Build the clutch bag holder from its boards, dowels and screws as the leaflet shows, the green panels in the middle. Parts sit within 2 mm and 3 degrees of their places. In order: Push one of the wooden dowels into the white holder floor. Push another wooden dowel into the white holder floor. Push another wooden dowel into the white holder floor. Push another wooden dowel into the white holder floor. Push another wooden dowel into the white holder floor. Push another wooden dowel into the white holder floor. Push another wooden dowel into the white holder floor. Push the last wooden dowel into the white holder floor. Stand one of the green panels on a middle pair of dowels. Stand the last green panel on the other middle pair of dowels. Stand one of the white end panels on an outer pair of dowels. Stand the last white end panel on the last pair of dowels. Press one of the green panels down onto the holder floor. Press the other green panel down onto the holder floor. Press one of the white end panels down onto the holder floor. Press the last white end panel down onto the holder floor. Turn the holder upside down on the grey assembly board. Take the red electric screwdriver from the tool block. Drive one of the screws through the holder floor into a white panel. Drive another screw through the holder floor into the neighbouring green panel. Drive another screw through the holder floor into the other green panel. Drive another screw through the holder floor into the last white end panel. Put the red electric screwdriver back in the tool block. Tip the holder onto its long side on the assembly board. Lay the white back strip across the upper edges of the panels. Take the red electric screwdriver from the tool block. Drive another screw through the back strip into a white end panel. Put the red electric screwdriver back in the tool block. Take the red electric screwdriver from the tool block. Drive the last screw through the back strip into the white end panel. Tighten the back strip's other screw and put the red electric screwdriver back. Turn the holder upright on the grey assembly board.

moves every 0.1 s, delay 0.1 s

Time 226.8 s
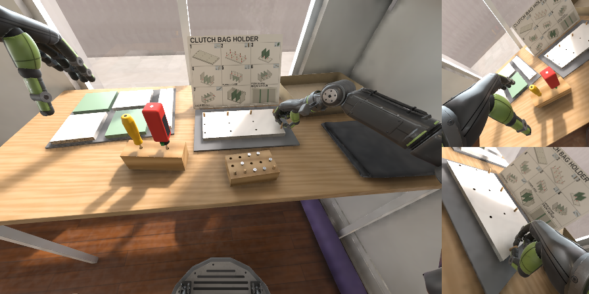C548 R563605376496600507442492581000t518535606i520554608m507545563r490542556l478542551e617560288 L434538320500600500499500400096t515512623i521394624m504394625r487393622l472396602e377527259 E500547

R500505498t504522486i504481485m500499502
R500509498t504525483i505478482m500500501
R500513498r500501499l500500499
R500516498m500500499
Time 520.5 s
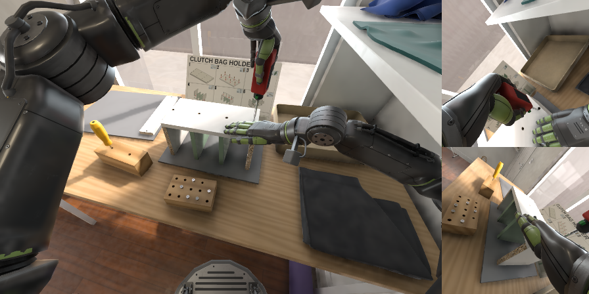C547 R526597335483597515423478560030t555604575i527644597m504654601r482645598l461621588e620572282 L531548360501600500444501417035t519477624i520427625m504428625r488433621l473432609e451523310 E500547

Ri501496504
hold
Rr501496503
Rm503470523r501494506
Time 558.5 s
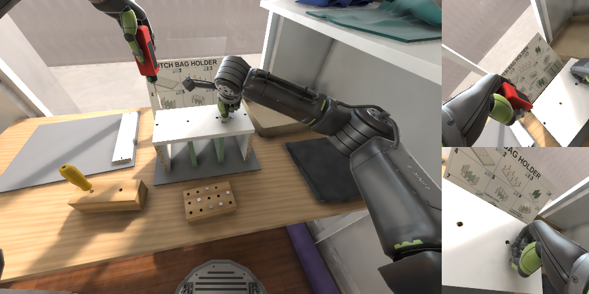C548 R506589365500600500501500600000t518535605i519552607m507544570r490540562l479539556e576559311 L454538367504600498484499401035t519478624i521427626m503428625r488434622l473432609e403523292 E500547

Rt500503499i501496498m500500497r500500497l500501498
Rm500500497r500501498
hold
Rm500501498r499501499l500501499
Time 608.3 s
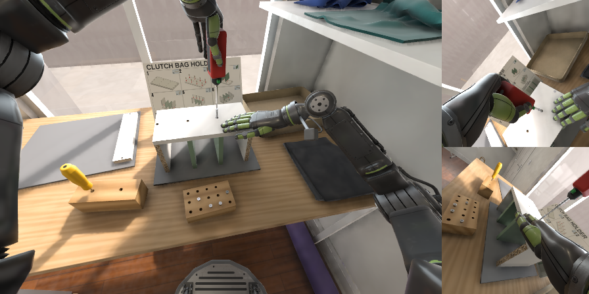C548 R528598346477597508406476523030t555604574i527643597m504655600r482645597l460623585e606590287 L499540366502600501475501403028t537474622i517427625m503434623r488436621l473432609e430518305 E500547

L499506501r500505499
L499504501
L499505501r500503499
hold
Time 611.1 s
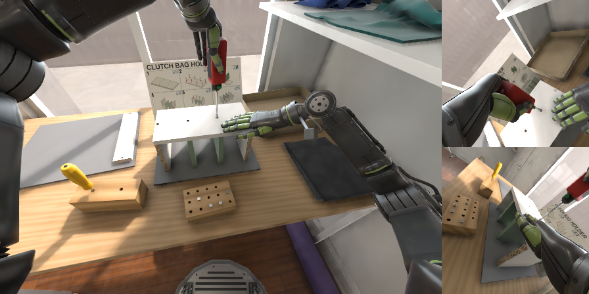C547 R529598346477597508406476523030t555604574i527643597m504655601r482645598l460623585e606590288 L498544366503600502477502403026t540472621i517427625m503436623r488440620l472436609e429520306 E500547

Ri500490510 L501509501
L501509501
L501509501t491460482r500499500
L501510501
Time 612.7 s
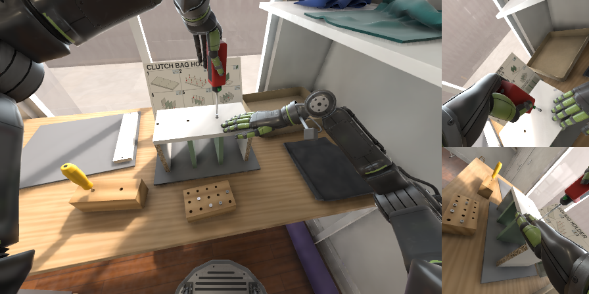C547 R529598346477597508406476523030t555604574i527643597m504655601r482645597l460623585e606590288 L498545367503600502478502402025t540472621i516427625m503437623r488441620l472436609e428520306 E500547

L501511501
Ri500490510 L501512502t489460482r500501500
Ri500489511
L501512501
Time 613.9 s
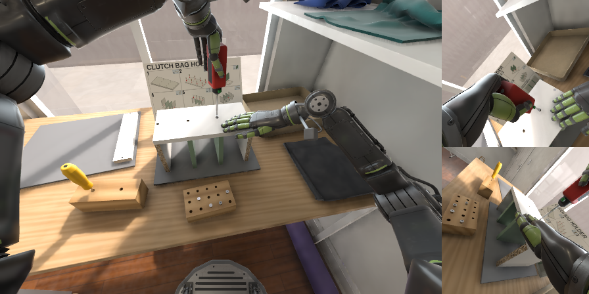C547 R529598346477597508406476523030t555604574i527643597m504654601r482645598l460623585e606590288 L499547367503600502479502402025t540472621i516427625m503437623r488439621l472436609e428521306 E500547

L501512502r500503499
L501512501
L501513501m501510496r500499501
hold
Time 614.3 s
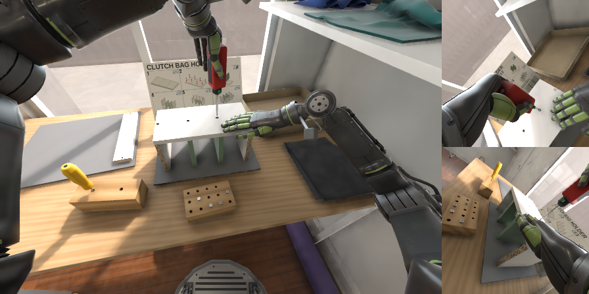C547 R529598346477597508406476523030t555604574i527643597m504654601r482645597l460623585e606590288 L499547367503600502479502402026t540472621i516427625m503436623r488442620l472436609e428521306 E500547

Lt487459482r500497501
L501513501r500497501
hold
Rr500497503 L501513501r500501499
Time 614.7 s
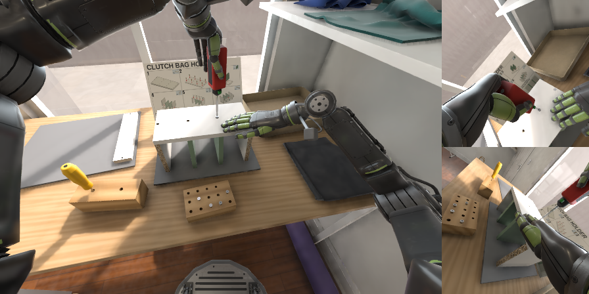C547 R529598346477597508406476523030t555604574i527643597m504654601r482645597l460623585e606590288 L499548367503600502479503402025t540472621i516427625m503437623r488438622l472436609e428521306 E500547

hold
L501513502
Lr500503499
L501513501
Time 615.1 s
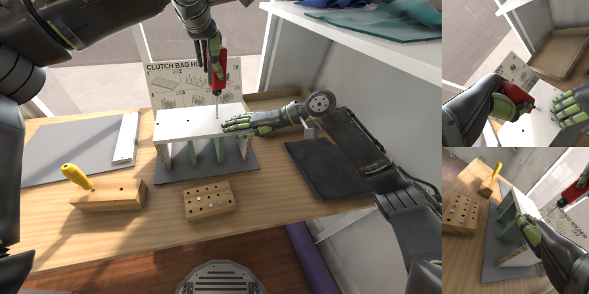C547 R529598346477597508406476523030t555604574i527643597m504654601r482645597l460623585e606590288 L499548367503600502479503402025t540472621i516427625m503437623r488440620l472436609e428521306 E500547

Rr501497503 L501513501
Rm502471523 L501513501t486459482r500498501
Rr501497504 L501513501
Ri500490509 L501513501
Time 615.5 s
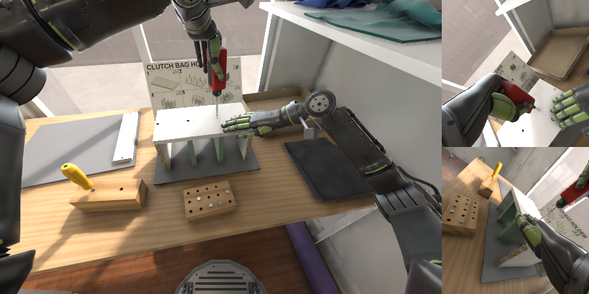C547 R529598346477597508406476523030t555604574i527643597m504654601r482645597l460623585e606590288 L499549367503600502479503402025t540472621i516427625m503437623r488442620l472436609e428521306 E500547

L501514502
hold
Ri500490510r501497503 Lt483459481i504530491m501508497
Ri500489510 L502513501
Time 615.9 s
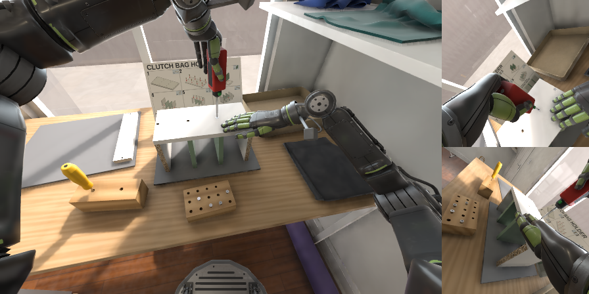C547 R529598346477597508406476523030t555604574i527643597m504654601r482645598l460623585e606590288 L498549367503600502480503402025t540472621i516427625m503437623r488440621l472436609e428522306 E500547

hold
Ri500490510
Ri500489511
L501512501499504500500t483460482i504529491
Ri500490510 L502506501499496500500t483463485i504527492m502507497
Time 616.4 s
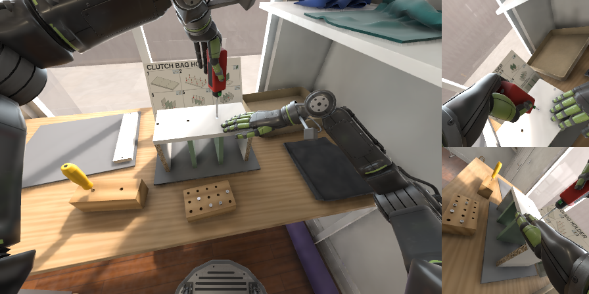C547 R529598346477597508406476523030t555604574i527643597m504654601r482645598l460623585e606590288 L499549367503600502481503402025t540473621i516427625m503437623r488440621l472436609e428522306 E500547

L502501501498488500500t483465487i504526493m502506498
L502499501499491500500t483466488i504525494m501507498
Ri500490510m502471523 L501499501t485467488i503525494
Lt487467488
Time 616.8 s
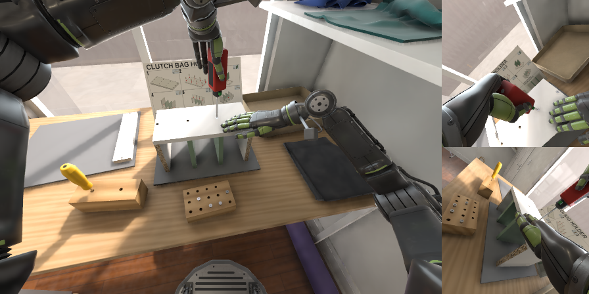C548 R528598346477597508406476523030t555604574i527643597m505655600r483645597l460623585e605590287 L499549366503600502496502400029t536474623i518426626m504434624r488440621l472436609e431519305 E500547

L500498500t487467488i502524493m501508497
Rm501471523 L500496500t488468488
Ri499490510r500497503 L500493501t488468489i502524494
Rr499497503 L500485500e503492496
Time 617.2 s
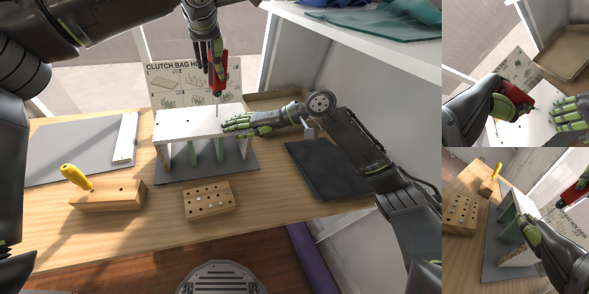C548 R528598346477597508406476523030t555604574i528643597m505654600r483645597l460623585e606590287 L499549366502600501495501400029t536474623i518426626m504434624r488440621l472436609e431519305 E500547

L500475498e504488494
L499475490500503500500t493468488i501523494r500499500e500489494
Rr499497504 L499483481499505500500e492492494
Ri499490510m501471523 L500494468499507500500t497467488e483495492
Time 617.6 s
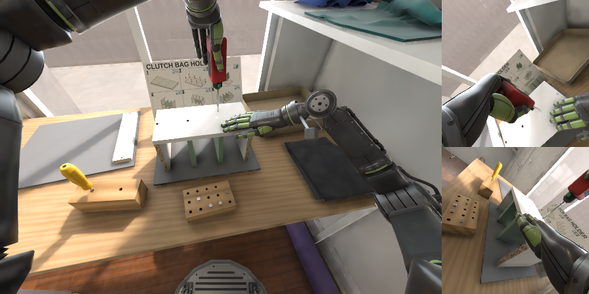C548 R528598346477597508406476523030t555604574i527643597m505655600r482645597l460623585e606590288 L499540363502600501492502400032t531476624i520426626m504432625r488439621l472436609e431515303 E500547

L502504457500508500500t498467488r500501500e477498491
Rr500497503 L502514452500508500500e477501493
Rr500498503 L503519453499508500500t498468488i500523494e480503494
L505525456499507499500e484505496
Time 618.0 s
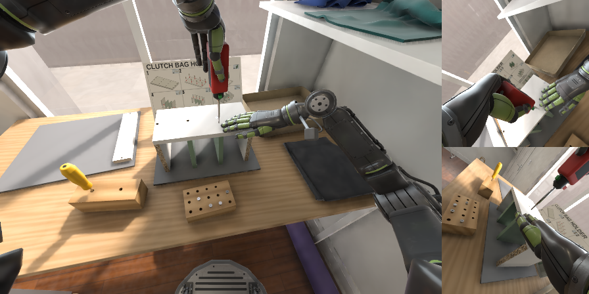C548 R528598346477597508406476523030t555604574i527643597m504654601r482645597l460623585e606590288 L500544344502600502480502402031t534475623i520426626m504433625r488440621l472436609e421515300 E500547

Rr500498502 L506529458499507499500t497468488r500499500
Rr500494506 L506532461499507500500
Rr500497503 L507535464499507500500
Rm501471523r500498502 L508537467499507499500t497469488r500501500
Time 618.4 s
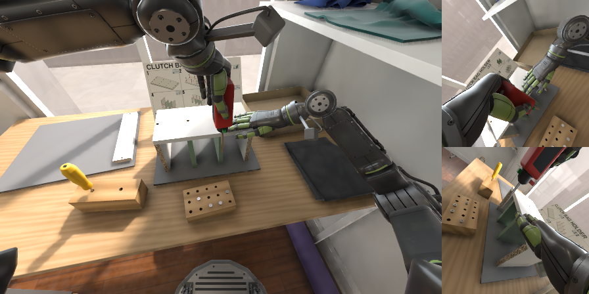C547 R528598346477597508406476523030t555604574i527643597m504654601r482644599l460623585e606590288 L503557326503600501470502405030t536475623i519426626m504434625r488439621l472436609e417518300 E500547

Rr500498501 L508539471499508499500e502510506
Rr500498501 L506533479500507500500
Rr500498501 L504525487500505500500m500508497r500499500
Rr500498500 L502514495499503499500
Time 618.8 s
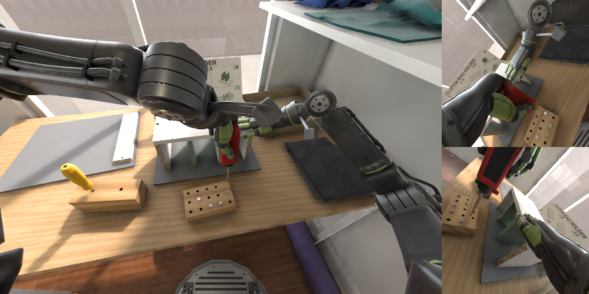C547 R528598346477597508406476523030t555604574i527643597m504654601r482644599l460623585e606590288 L506573314503600501460503408029t537474622i519427626m504434625r488440621l472436609e418523303 E500547

hold
hold
Ri499491510r500498500 Lt495469489r500502500
Rr500501499
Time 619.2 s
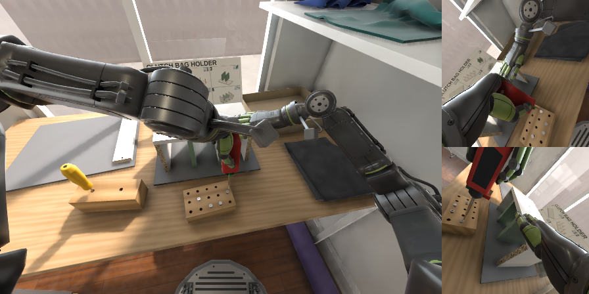C548 R528598346477597508406476523030t555604574i527643597m504654601r482644597l460623585e606590288 L506575313504600501459502409029t537474622i519427626m503434625r488439621l472436609e418524303 E500547

Ri499491509r500498502 Li500522494r500501500
Ri499488511 Lr500497501
Rm501470524r501498503 L499499502
Ri500490509r501498503 Li502521495
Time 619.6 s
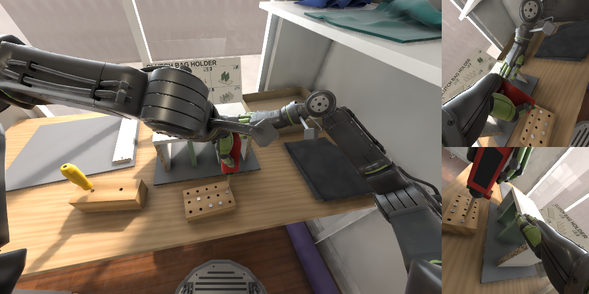C548 R528598346477597508406476523031t555604574i526644597m504655600r482644596l460623585e606590288 L506575313504600501459502409028t537474623i517427626m503434625r488439621l472436609e418524303 E500547

Ri500490510r500501500 L500499502r500500499
Rr500500501
Rr500499502 Lr500502499
Rr501498503 L499501500500500501500
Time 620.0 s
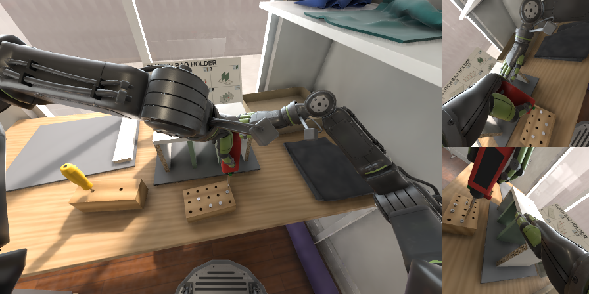C548 R528598346477597508406476523031t555604574i527644596m504655600r482645596l460623585e606590288 L506575314504600501459502409028t537474623i517427626m503434625r488439621l472436609e418524303 E500547

Rr501497504 L499504499499500501500
L500506498498500501500
L500506499
L500504500
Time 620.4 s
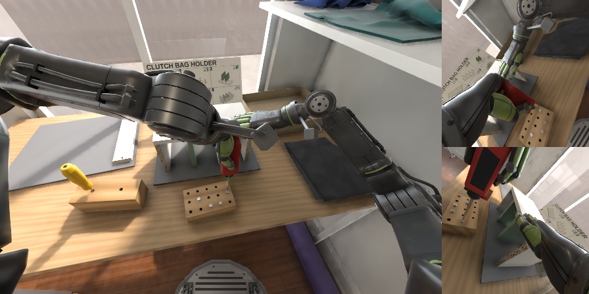C548 R528598346477597508406476523031t555604574i527644596m504655600r483645597l460623585e606590288 L506578313502600499459500409028t537474623i517427626m503434625r488440620l472436609e419525304 E500547

hold
Rm501470524
Rr500497504
hold
L499500501
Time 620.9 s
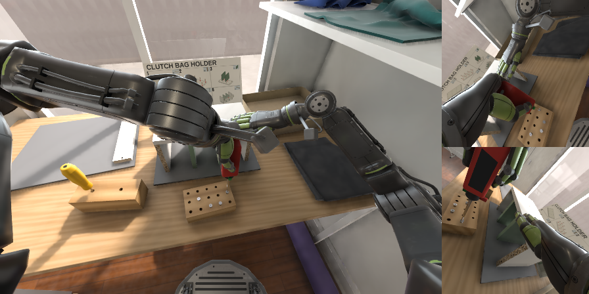C548 R528598346477597508406476523031t555604574i527644596m504655600r482645597l460623585e606590288 L506578313502600499459500409028t537474623i517427626m503434625r488440620l472436609e419525304 E500547

Rr500494506 L498503502
Rr500493506 L498505502
Rr500494505 L499505502
Rr500497502 L499506502
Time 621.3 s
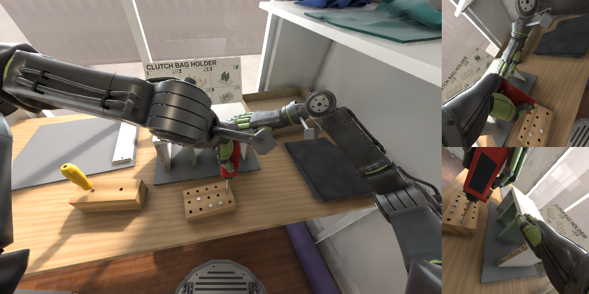C547 R528598346477597508406476523030t555604574i527643597m504655601r482645598l460623585e606590288 L506579313503600499459500409028t537474623i517427626m503434624r488440620l472436609e419526305 E500547

Rr500497503 L500507502
Rr500497503 L499507501499500501500
Rr500498503
Rr501498503 L499507501
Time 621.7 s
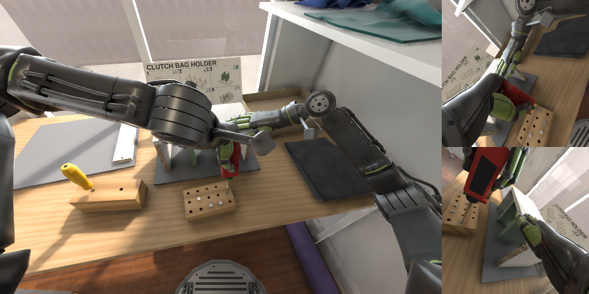C547 R529598346477597508406476523030t555604574i526644597m504655600r482645597l460623585e606590288 L506580313503600499459501409028t538474622i517427626m503435624r488440620l472436609e419526305 E500547

Rm502470524r501497503
Ri500489510r501497504 L499505500
L499500500
L499495500
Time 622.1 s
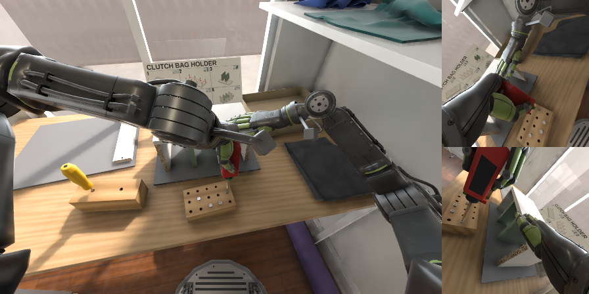C547 R528598346477597508406476523030t555604574i526643597m504655600r482645597l460623585e606590288 L506580313503600499459500409028t538474622i517427626m503435624r488440620l472436609e419526305 E500547

Ri500489511 L499488501
Rr500497503 L500479501
L500474501
L499474502
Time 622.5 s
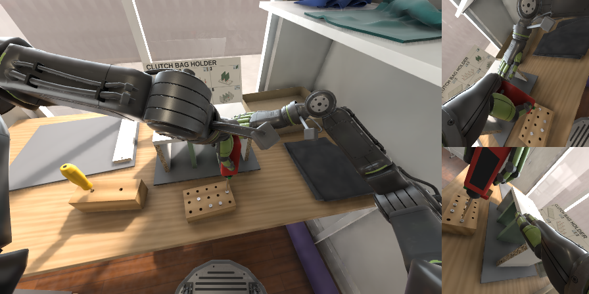C548 R528598346477597508406476523030t555604574i527643597m505655600r483645597l460623585e606590287 L506575313502600499459500409028t538474622i517427626m503435624r488440620l472436609e419524304 E500547

Rr500497503 L499476502e499488493
L500483502e499490494
L500492501
hold
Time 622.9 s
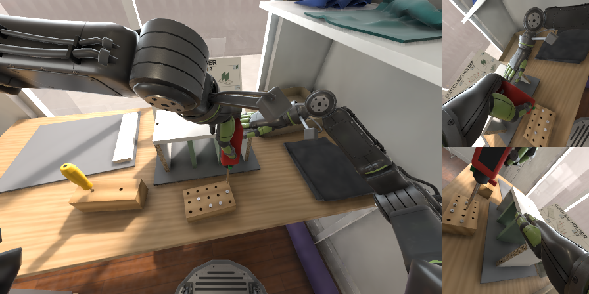C547 R528598346477597508406476523030t555604574i527643597m505655600r483645597l460623585e606590288 L506566313502600499459500409028t538474622i517427626m503435624r488440620l472436609e418519301 E500547

hold
L499509503
L499519504
L500522504
